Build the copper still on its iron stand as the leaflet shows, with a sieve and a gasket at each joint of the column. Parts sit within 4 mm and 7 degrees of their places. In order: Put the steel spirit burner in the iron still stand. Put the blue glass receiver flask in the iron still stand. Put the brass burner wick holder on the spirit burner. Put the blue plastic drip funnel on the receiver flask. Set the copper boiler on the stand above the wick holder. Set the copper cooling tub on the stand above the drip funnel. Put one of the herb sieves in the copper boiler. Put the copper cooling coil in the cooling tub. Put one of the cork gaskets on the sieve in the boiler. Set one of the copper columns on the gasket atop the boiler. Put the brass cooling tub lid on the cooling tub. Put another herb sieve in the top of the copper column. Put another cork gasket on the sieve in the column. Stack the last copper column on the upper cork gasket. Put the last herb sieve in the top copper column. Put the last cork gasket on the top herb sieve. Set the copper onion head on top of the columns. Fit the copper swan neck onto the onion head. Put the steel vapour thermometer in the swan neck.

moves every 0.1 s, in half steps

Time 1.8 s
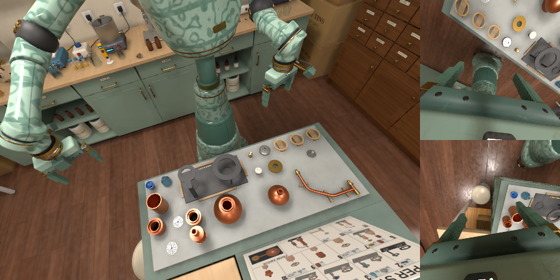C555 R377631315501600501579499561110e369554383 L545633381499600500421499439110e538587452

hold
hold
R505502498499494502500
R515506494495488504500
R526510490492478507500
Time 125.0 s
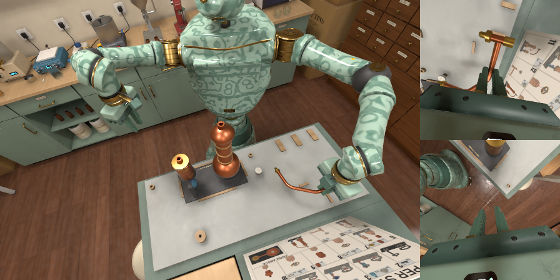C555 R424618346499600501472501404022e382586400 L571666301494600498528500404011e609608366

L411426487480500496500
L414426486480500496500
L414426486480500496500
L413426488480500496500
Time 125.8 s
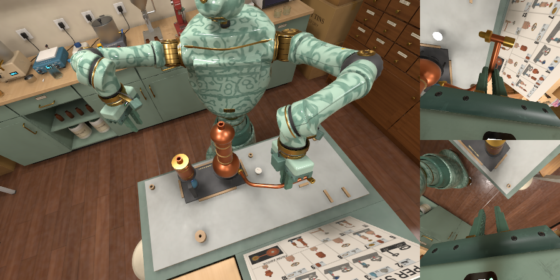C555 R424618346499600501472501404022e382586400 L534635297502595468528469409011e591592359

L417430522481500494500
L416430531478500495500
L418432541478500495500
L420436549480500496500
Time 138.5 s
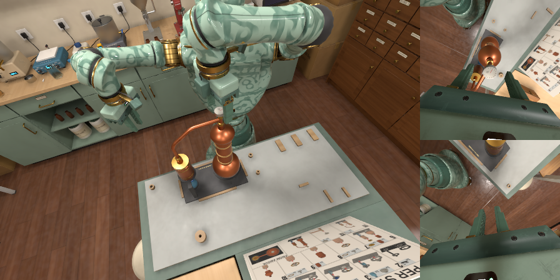C555 R424618346499600501472501404022e382586400 L494596334500600500553500415070e553564369

L517462511
L534468521
L558484532e569492499
L575498537e594502495
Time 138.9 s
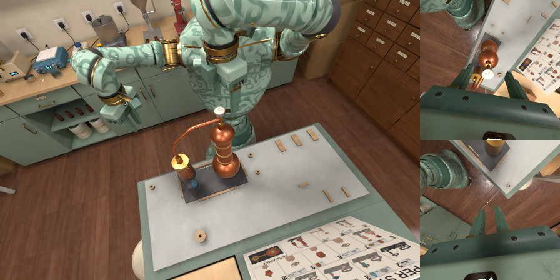C555 R424618346500600501472501404022e382586400 L500590338500600499553500415070e560561371

L584508542e602508497
L583510544
L581510543
L578508541
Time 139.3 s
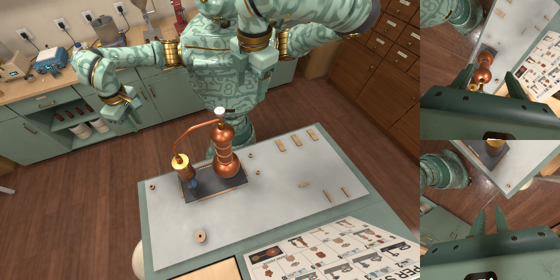C555 R424618346500600501472501404022e382586400 L517591347499600499553499415070e581563372

L563508535501500498500
L547506526
L524502514
L508500507
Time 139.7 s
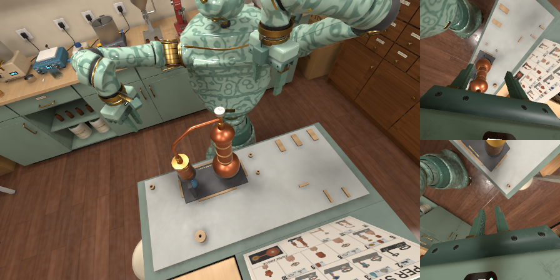C555 R424618346499600501472501404022e382586400 L527593352500600499553499415070e591564375

hold
hold
hold
hold
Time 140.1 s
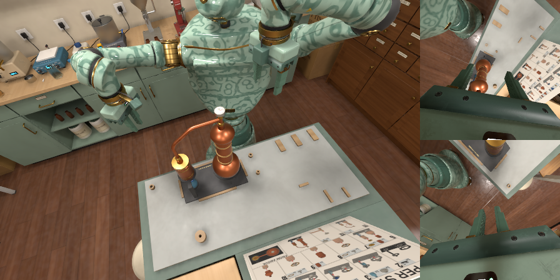C555 R424618346499600501472501404022e382586400 L527593352500600499553499415070e591564375

hold
hold
hold
hold
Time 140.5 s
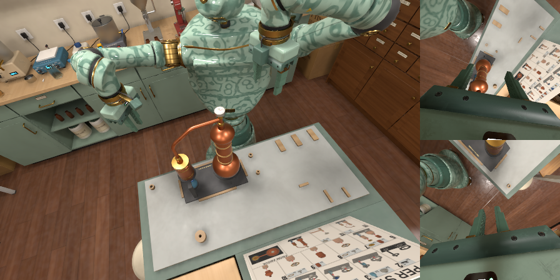C555 R424618346499600501472501404022e382586400 L527593352500600500553499415070e591564375

hold
hold
hold
hold
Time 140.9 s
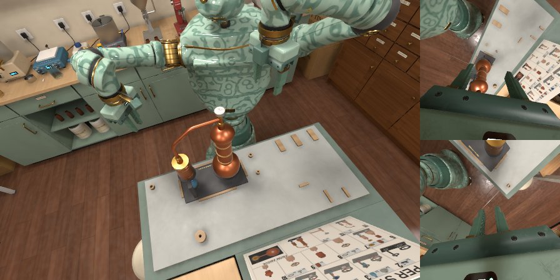C555 R424618346499600501472501404022e382586400 L527593352500600500553499415070e591564375

done
